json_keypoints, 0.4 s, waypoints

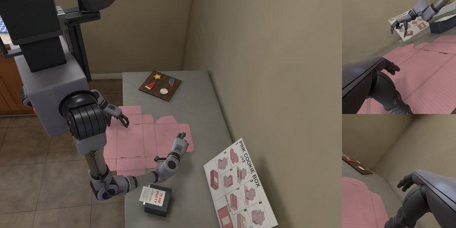R 483 -182 118, 53 37 -76, 60 46 65, 83, tips 15 -2 125, 25 96 126, 5 96 125, -11 40 66, -27 38 59. L 258 152 41, 5 -29 -95, -76 61 -23, 96, tips 15 12 123, 26 -105 124, 5 -106 125, -11 -40 66, -27 -38 60. Base. Camera -33 -747 1252, 39 52 -76, 85 -52 8
{"right": {"points": [419.0, -225.9, 209.0, 452.1, -205.6, 84.4, 514.1, -157.8, 151.1], "thumb": [15.1, -2.0, 124.6], "index": [25.0, 96.0, 125.7], "middle": [5.0, 95.8, 125.2], "ring": [-11.3, 40.1, 66.0], "little": [-27.1, 37.7, 59.1]}, "left": {"points": [252.2, 186.9, 156.1, 214.2, 187.4, 28.3, 301.9, 116.1, 54.6], "thumb": [15.1, 12.1, 123.0], "index": [25.9, -105.5, 124.4], "middle": [5.0, -106.3, 125.3], "ring": [-11.3, -40.1, 66.5], "little": [-27.0, -37.7, 60.0]}, "base": [0.0, 0.0, 0.000]}

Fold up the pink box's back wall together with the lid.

{"right": {"points": [474.4, -250.6, 177.9, 527.6, -224.0, 61.7, 581.9, -186.8, 140.4], "thumb": [15.2, -2.0, 124.6], "index": [25.3, 95.7, 125.7], "middle": [5.0, 95.6, 125.2], "ring": [-11.1, 40.1, 65.9], "little": [-26.9, 37.7, 59.5]}, "left": {"points": [250.6, 186.8, 144.8, 215.8, 187.0, 16.2, 302.7, 115.7, 44.8], "thumb": [15.5, 12.2, 123.7], "index": [25.9, -105.4, 124.4], "middle": [5.0, -106.2, 125.3], "ring": [-11.1, -39.4, 66.9], "little": [-27.1, -38.1, 60.6]}, "base": [0.1, 0.0, 0.000]}
